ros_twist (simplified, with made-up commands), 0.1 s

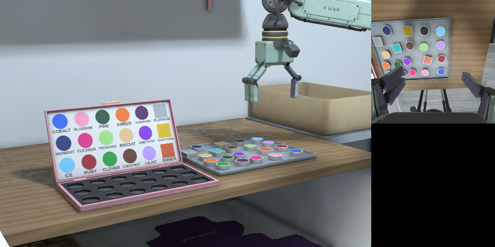R 652 -36 142, 0 0 -100, -8 -100 0, 119. Base. Camera -332 812 345, 84 -50 -20, -52 -86 -1

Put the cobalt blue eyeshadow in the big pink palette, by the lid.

twist: {linear: {x: -0.055, y: -0.031, z: -0.063}, angular: {x: -0.01, y: 0.00, z: -0.74}}
gripper: {position: 0.080}
cmd_vel: {linear: {x: 0.000, y: 0.000}, angular: {z: 0.00}}
